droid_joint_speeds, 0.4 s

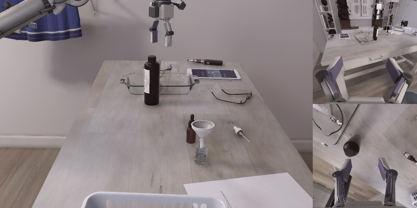R joints 121 10 32 -5 -88 169, 716 -357 1136, 0 0 -100, 5 -100 0, 62. L joints 167 88 109 6 -42 74, 507 360 1088, 48 -88 -7, -88 -48 -2, 96. Torso joints 657. Camera -125 -1372 1452, 58 71 -39, 78 -63 1

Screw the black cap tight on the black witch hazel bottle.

[0.04, -0.05, 0.17, 0.02, 0.12, 0.06, 0.48, 0.01, 0.01, 0.00, -0.02, 0.00, 0.02, 0.00, 0.000]
